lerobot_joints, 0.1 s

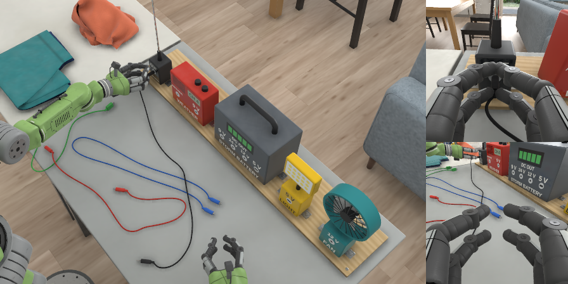R joints 45 -5 67 18 116 -126 30, 516 -304 136, 49 83 -27, 86 -51 1, 15, tips 18 -15 146, 18 16 147, -18 15 147, -18 -16 147. L joints 21 5 42 28 96 -23 1, 743 357 83, 97 1 -23, 1 -100 1, 0, tips 18 3 146, 18 -6 146, -18 -11 147, -18 6 146. Torso joints 683. Base. Camera 182 -676 1331, 36 44 -82, 77 -64 0
{"right_j1.pos": 45.1, "right_j2.pos": -4.8, "right_j3.pos": 66.8, "right_j4.pos": 17.5, "right_j5.pos": 116.1, "right_j6.pos": -125.9, "right_j7.pos": 29.8, "right_grip.pos": 12, "right_thumb_x.pos": 18.4, "right_thumb_y.pos": -15.5, "right_thumb_z.pos": 146.4, "right_index_x.pos": 18.4, "right_index_y.pos": 15.6, "right_index_z.pos": 146.7, "right_middle_x.pos": -18.4, "right_middle_y.pos": 15.0, "right_middle_z.pos": 146.8, "right_ring_x.pos": -18.4, "right_ring_y.pos": -15.7, "right_ring_z.pos": 146.6, "left_j1.pos": 20.7, "left_j2.pos": 5.1, "left_j3.pos": 41.9, "left_j4.pos": 28.4, "left_j5.pos": 96.4, "left_j6.pos": -22.9, "left_j7.pos": 0.6, "left_grip.pos": 0, "left_thumb_x.pos": 18.4, "left_thumb_y.pos": 2.7, "left_thumb_z.pos": 145.9, "left_index_x.pos": 18.4, "left_index_y.pos": -6.4, "left_index_z.pos": 146.5, "left_middle_x.pos": -18.4, "left_middle_y.pos": -10.5, "left_middle_z.pos": 147.1, "left_ring_x.pos": -18.4, "left_ring_y.pos": 5.5, "left_ring_z.pos": 145.5, "t1.pos": 682.9, "forward.pos": 0.0, "left.pos": 0.0, "turn_left.pos": 0.0}

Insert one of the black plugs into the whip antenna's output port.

{"right_j1.pos": 45.0, "right_j2.pos": -4.5, "right_j3.pos": 66.5, "right_j4.pos": 17.5, "right_j5.pos": 116.0, "right_j6.pos": -125.7, "right_j7.pos": 29.7, "right_grip.pos": 12, "right_thumb_x.pos": 18.4, "right_thumb_y.pos": -15.7, "right_thumb_z.pos": 146.5, "right_index_x.pos": 18.4, "right_index_y.pos": 15.9, "right_index_z.pos": 146.3, "right_middle_x.pos": -18.4, "right_middle_y.pos": 15.3, "right_middle_z.pos": 146.9, "right_ring_x.pos": -18.4, "right_ring_y.pos": -15.7, "right_ring_z.pos": 146.2, "left_j1.pos": 20.4, "left_j2.pos": 7.8, "left_j3.pos": 38.8, "left_j4.pos": 28.8, "left_j5.pos": 97.9, "left_j6.pos": -22.6, "left_j7.pos": -1.1, "left_grip.pos": 0, "left_thumb_x.pos": 18.4, "left_thumb_y.pos": -25.9, "left_thumb_z.pos": 126.2, "left_index_x.pos": 18.4, "left_index_y.pos": 34.6, "left_index_z.pos": 115.1, "left_middle_x.pos": -18.4, "left_middle_y.pos": 33.0, "left_middle_z.pos": 115.6, "left_ring_x.pos": -18.4, "left_ring_y.pos": -33.4, "left_ring_z.pos": 116.3, "t1.pos": 682.8, "forward.pos": 0.1, "left.pos": 0.1, "turn_left.pos": 0.0}
